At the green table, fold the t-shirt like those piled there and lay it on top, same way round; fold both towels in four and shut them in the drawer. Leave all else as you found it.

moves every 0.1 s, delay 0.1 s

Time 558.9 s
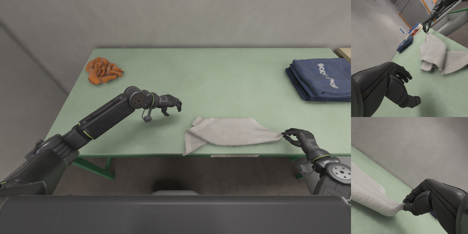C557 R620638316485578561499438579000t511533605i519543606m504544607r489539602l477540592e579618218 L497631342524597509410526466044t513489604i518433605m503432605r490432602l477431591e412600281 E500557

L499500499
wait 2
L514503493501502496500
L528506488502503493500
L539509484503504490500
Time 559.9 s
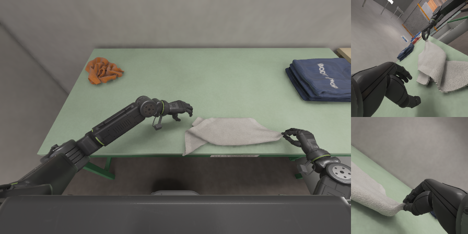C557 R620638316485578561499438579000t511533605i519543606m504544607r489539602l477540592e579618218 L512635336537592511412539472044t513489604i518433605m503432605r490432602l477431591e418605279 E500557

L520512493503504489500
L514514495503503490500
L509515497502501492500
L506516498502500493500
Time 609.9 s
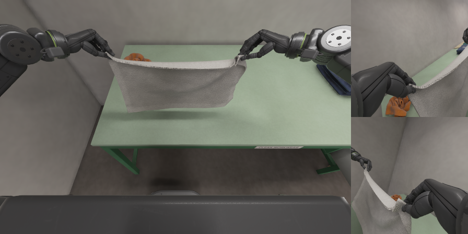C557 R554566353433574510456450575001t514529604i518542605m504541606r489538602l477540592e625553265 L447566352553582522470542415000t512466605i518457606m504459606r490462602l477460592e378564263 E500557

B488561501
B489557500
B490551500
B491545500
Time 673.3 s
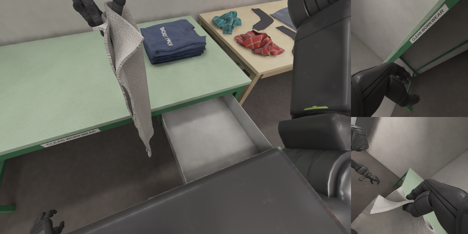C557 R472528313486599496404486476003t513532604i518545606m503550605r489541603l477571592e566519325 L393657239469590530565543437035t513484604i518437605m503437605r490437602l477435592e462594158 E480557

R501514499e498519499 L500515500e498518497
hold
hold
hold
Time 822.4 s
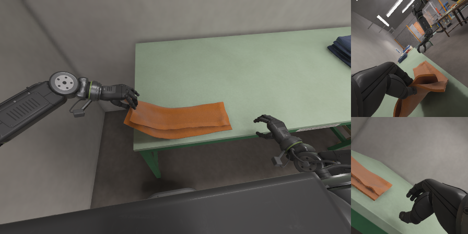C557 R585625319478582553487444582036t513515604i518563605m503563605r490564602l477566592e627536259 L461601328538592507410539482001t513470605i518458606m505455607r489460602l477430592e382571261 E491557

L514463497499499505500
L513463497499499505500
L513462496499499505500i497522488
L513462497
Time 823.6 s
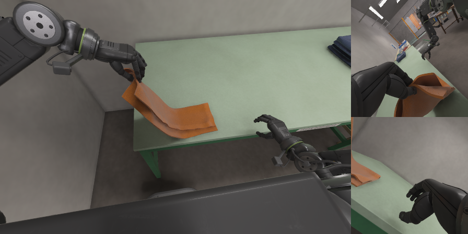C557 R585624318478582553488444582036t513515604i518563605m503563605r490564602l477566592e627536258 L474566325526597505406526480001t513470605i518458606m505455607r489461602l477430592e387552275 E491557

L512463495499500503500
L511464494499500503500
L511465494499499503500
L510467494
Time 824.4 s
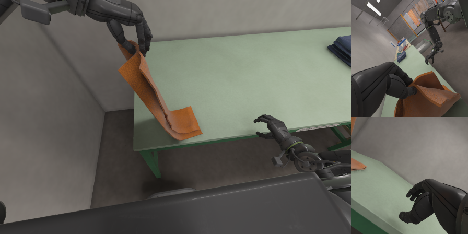C557 R585625319478582553488444582036t513515604i518563605m503563605r490564602l477566592e627536258 L481544323521598504405521478001t513470605i518458606m505455607r489461602l477430592e393539282 E491557

L508470495
L508471495500499499500
L507472494500499498500
L507473494e507484502
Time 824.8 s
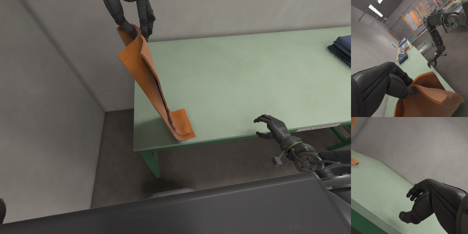C557 R585625319478582553488444582036t513515604i518563605m503563605r490564602l477566592e627536258 L484535322521598505405522478001t513470605i518458606m505455607r489461602l477430592e396535284 E491557

L506473494
L506474494501499499500
L506475494e506480498
L506476494501499498500e505478496
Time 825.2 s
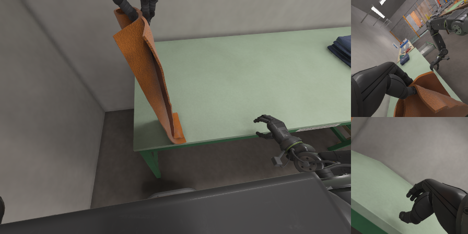C557 R585625319478582553487444582036t513515604i518563605m503563605r490564602l477566592e627537258 L486527321523597505406524477001t513470605i518458606m505455607r489461602l477430592e399530285 E491557

L505476495e505478495
L504477495e506482497
L504479495500499499500e506487499
L503485496
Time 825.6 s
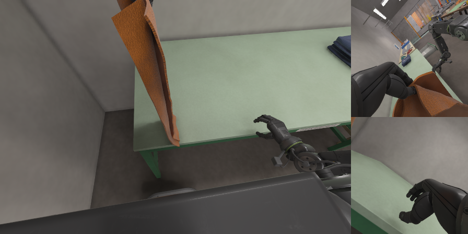C557 R585625319478582553487444582036t513515604i518563605m503563605r490564602l477566592e627536258 L488519319524597506406525476001t513470605i518458606m505455607r489461602l477430592e400523283 E491557

hold
hold
hold
L498499498
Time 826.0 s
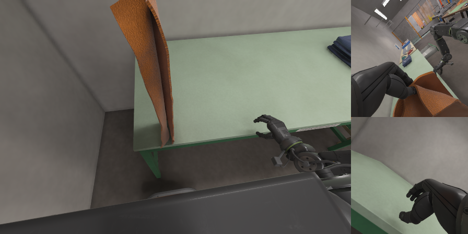C557 R585625319478582553488444582036t513515604i518563605m503563605r490564602l477566592e627537258 L489516319525597506406525475001t513470605i518458606m505455607r489461602l477430592e402521284 E491557

hold
hold
hold
hold
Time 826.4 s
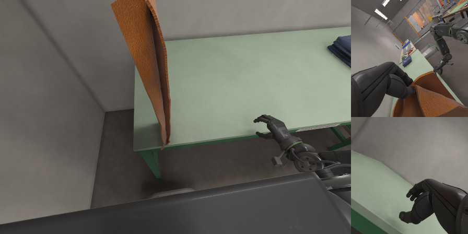C557 R585625319478582553487444582036t513515604i518563605m503563605r490564602l477566592e627537258 L489516319525597506407526475001t513470605i518458606m505455607r489461602l477430592e402521283 E491557

L499500498
hold
hold
hold
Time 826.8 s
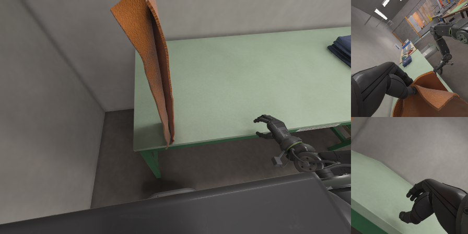C557 R585625319478582553487444582036t513515604i518563605m503563605r490564602l477566592e627537258 L489516319525597506407526475001t513470605i518458606m505455607r489461602l477430592e402521283 E491557

E501499
E512489
E528473
E538463
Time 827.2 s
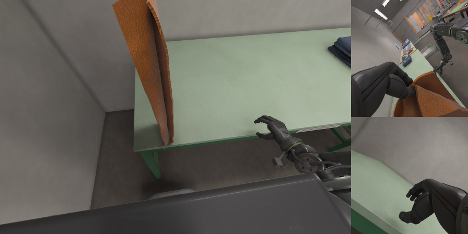C557 R586625317479582553488444582036t513515604i518563605m503563605r490564602l477566592e627537257 L490516318525597506406526476001t513470605i518458606m505455607r489461602l477430592e402521284 E492557

E531469
L498499498
hold
hold
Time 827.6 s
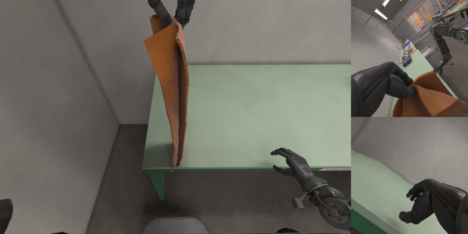C549 R596627304486582555499444583036t513515604i518563605m503563605r490564602l477566592e629539238 L501519317525597503404526489001t513470605i518458606m505455607r489461602l477430592e410524295 E500549

hold
hold
hold
hold
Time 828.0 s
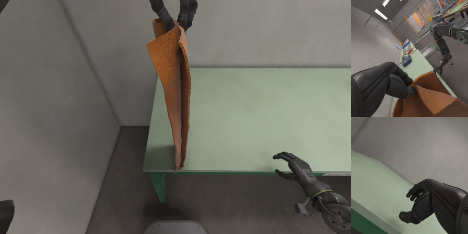C549 R597628303486582555500444583036t513515604i518563605m503563605r490564602l477566592e629539237 L502519317525597502404526490001t513470605i518458606m505455607r489461602l477430592e410524295 E500549

hold
hold
hold
hold
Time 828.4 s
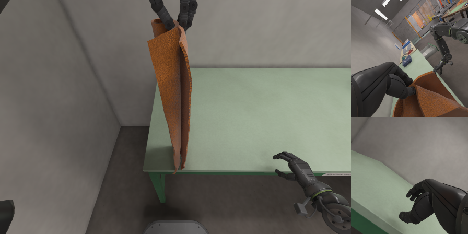C549 R597628303486582555500444583036t513515604i518563605m503563605r490564602l477566592e629539237 L502519317525597502404526490001t513470605i518458606m505455607r489461602l477430592e410524295 E500549

hold
hold
hold
hold
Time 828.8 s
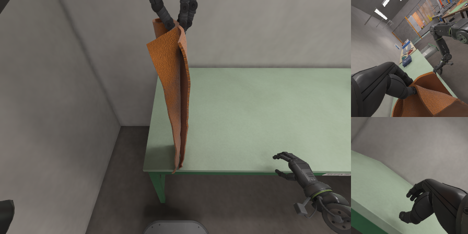C549 R597628303486582555500444583036t513515604i518563605m503563605r490564602l477566592e629539237 L502519317525597502404526490001t513470605i518458606m505455607r489461602l477430592e410524295 E500549

B500499500
B499497500
B499494500
B498490500
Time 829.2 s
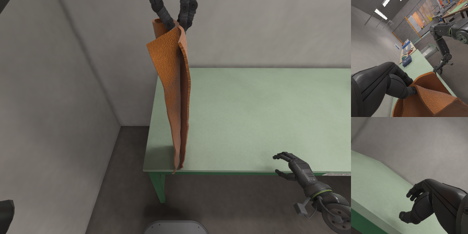C549 R597627303487582555500444583036t513515604i518563605m503563605r490564602l477566592e630539237 L502519317526597502404526490001t513470605i518458606m505455607r489461602l477430592e410524295 E500549

B498487500
B497484500
B497482500
B496479500
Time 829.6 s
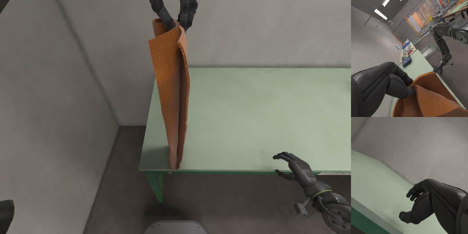C549 R597628303487582555500444583036t513515604i518563605m503563605r490564602l477566592e629539237 L502519317526597502404526490001t513470605i518458606m505455607r489461602l477430592e410524295 E500549

B495476499
B495473499
B495470500
B494467500
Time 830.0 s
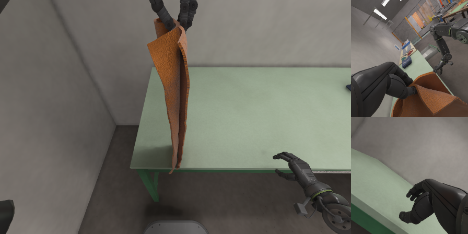C549 R597627303487582555500444583036t513515604i518563605m503563605r490564602l477566592e630539237 L502519317526597502404526490001t513470605i518458606m505455607r489461602l477430592e411524295 E500549

B493465500
B493462499
B493459499
B492457500
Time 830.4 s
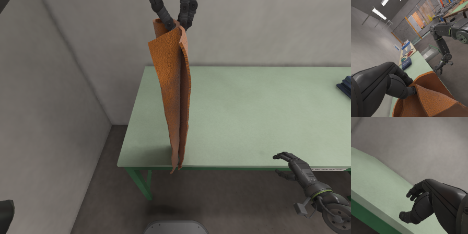C549 R597627303487582555500444583036t513515604i518563605m503563605r490564602l477566592e629539237 L502519317526597502404526490001t513470605i518458606m505455607r489461602l477430592e410524295 E500549

B492455500
B491453499
B491450499
B490448500
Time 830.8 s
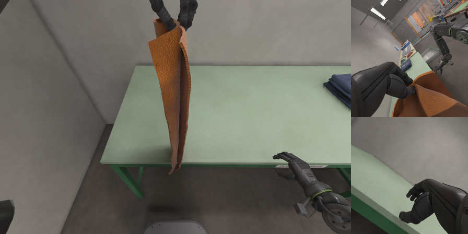C549 R597628303487582555500444583036t513515604i518563605m503563605r490564602l477566592e629539237 L502519317526597502404526490001t513470605i518458606m505455607r489461602l477430592e410524295 E500549

B490446500
B490444499
B490442499
B489441499
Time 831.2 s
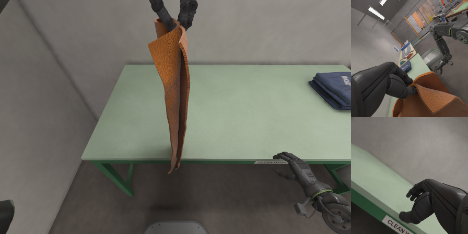C549 R597627303487582555500444583036t513515604i518563605m503563605r490564602l477566592e629539237 L502519317526597502404526490001t513470605i518458606m505455607r489461602l477430592e410524296 E500549

B489439499
B489437499
B488436500
B488435500
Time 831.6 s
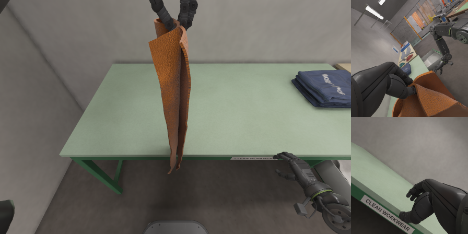C549 R597627303487582555500444583036t513515604i518563605m503563605r490564602l477566592e630539237 L502519317526597502404526490001t513470605i518458606m505455607r489461602l477430592e410524296 E500549

B488434499
B488433499
B487432499
B487431499
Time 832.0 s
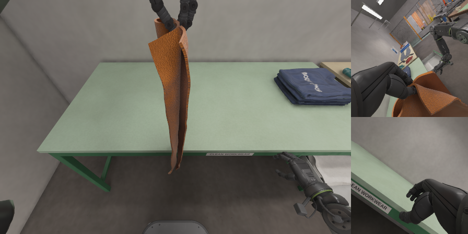C549 R597628303486582555500444583036t513515604i518563605m503563605r490564602l477566592e629539237 L502519317525597502404526490001t513470605i518458606m505455607r489461602l477430592e410524295 E500549

B487430499
B487430500
B487429500
B487429499
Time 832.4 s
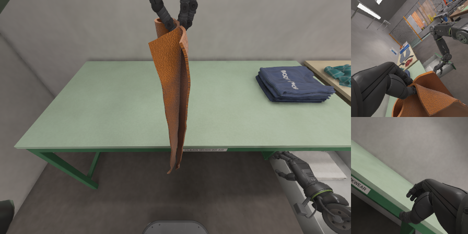C549 R597628303486582555500444583036t513515604i518563605m503563605r490564602l477566592e629539237 L502519317525597502404526490001t513470605i518458606m505455607r489461602l477430592e410524295 E500549

B487429499
B487430499
B487429499
B487430499
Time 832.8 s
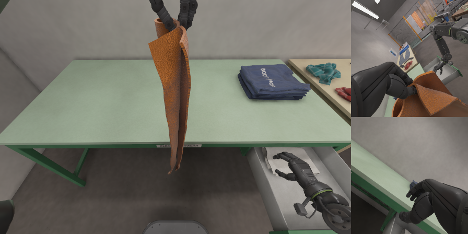C549 R597628303486582555500444583036t513515604i518563605m503563605r490564602l477566592e629539237 L502519317525597502404525490001t513470605i518458606m505455607r489461602l477430592e410524295 E500549

B488430499
B488431499
B487431500
B487432500
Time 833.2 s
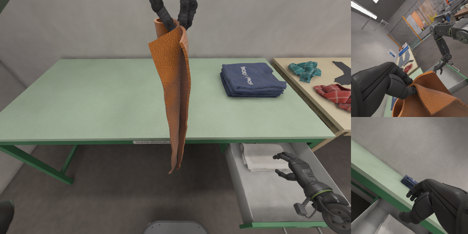C549 R597628303486582555500444583036t513515604i518563605m503563605r490564602l477566592e629539237 L502519317525597502404526490001t513470605i518458606m505455607r489461602l477430592e410524296 E500549

B488433499
B488434499
B488435499
B488437499
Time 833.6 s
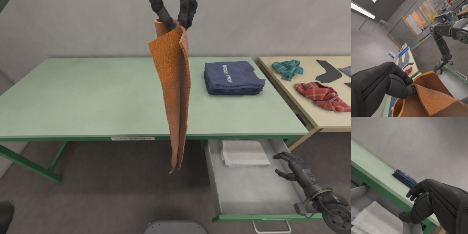C549 R596628303486582555500444583036t513515604i518563605m503563605r490564602l477566592e629539237 L502519317525597502404526490001t513470605i518458606m505455607r489461602l477430592e410524296 E500549

B489438499
B489439500
B489441500
B490443499
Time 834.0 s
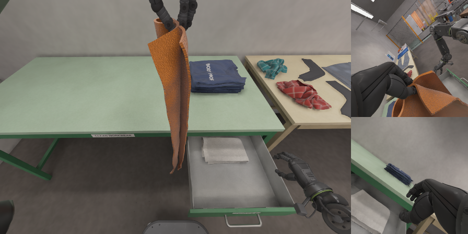C549 R596628303486582555500444583036t513515604i518563605m503563605r490564602l477566592e629539237 L502519317525597502404526490001t513470605i518458606m505455607r489461602l477430592e410524296 E500549

B490445499
B490447500
B491449500
B491451499
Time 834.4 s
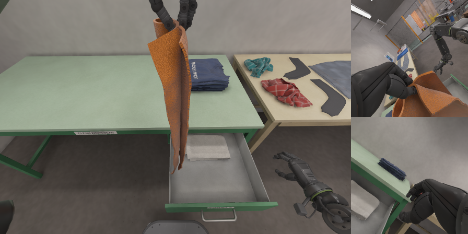C549 R596628303486582555500444583036t513515604i518563605m503563605r490564602l477566592e629539237 L502519317525597502404525490001t513470605i518458606m505455607r489461602l477430592e410524295 E500549

B491453499
B492456500
B493458500
B493460499
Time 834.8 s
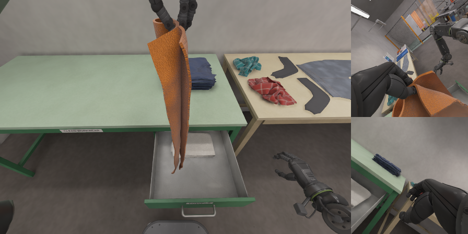C549 R596628303486582555500444583036t513515604i518563605m503563605r490564602l477566592e629539237 L502519317525597502404525490001t513470605i518458606m505455607r489461602l477430592e410524296 E500549

B493463499
B493466500
B494469500
R498499499500500500500 B495471500
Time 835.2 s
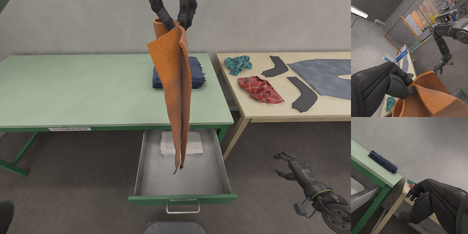C549 R596628303486582555500444583036t513515604i518563605m503563605r490564602l477566592e629539237 L502519317525597502404525490001t513470605i518458606m505455607r489461602l477430592e410524295 E500549

B496474500
B496477500
B496480499
B496482499
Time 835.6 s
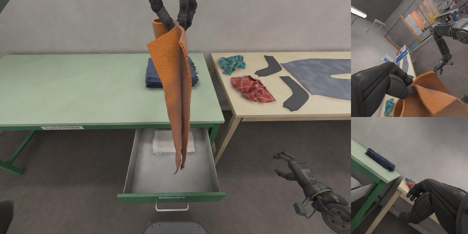C549 R596628303486582555500444583036t513515604i518563605m503563605r490564602l477566592e629539237 L502519317525597502404525490001t513470605i518458606m505455607r489461602l477430592e410524295 E500549

B497485500
B498489500
B499492500
B499495500
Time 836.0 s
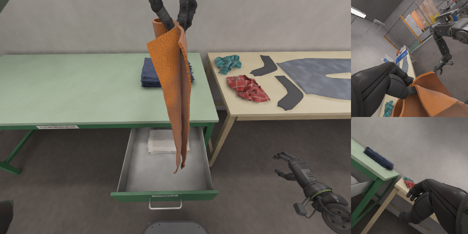C549 R596628303486582555500444583036t513515604i518563605m503563605r490564602l477566592e629539237 L502519317525597503404525490001t513470605i518458606m505455607r489461602l477430592e409524296 E500549

hold
hold
hold
hold
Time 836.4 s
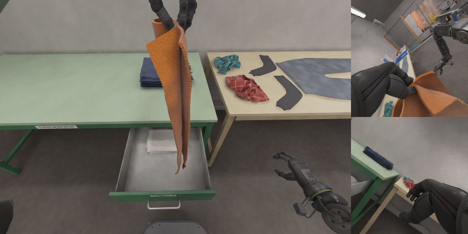C549 R596628303486582555500444583036t513515604i518563605m503563605r490564602l477566592e629539237 L502519317525597502404526490001t513470605i518458606m505455607r489461602l477430592e410524295 E500549

R500499499
hold
hold
hold
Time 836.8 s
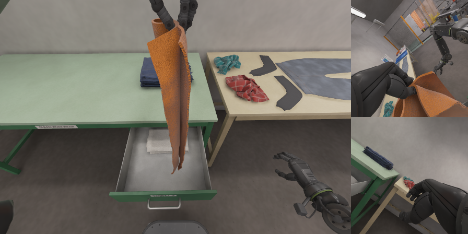C549 R597628303486582555500444583036t513515604i518563605m503563605r490564602l477566592e629539237 L502519317525597502404526490001t513470605i518458606m505455607r489461602l477430592e410524295 E500549

hold
E500505
E500521
E500541
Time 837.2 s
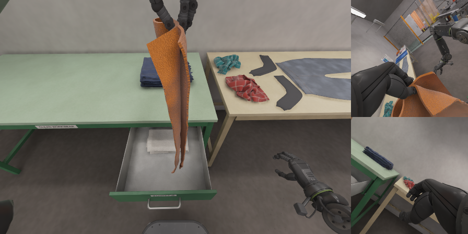C549 R597627303486582555500444583036t513515604i518563605m503563605r490564602l477566592e629539237 L502519317525597502404526490001t513470605i518458606m505455607r489461602l477430592e410524296 E500549

E500549
E500537
hold
hold
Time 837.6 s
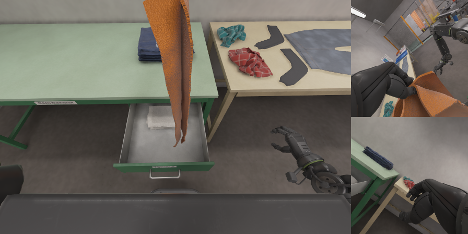C559 R596624305486582555500444583036t513515604i518563605m503563605r490564602l477566592e629536240 L502516320525597502404526490001t513470605i518458606m505455607r489461602l477430592e410521298 E500559

hold
hold
hold
hold
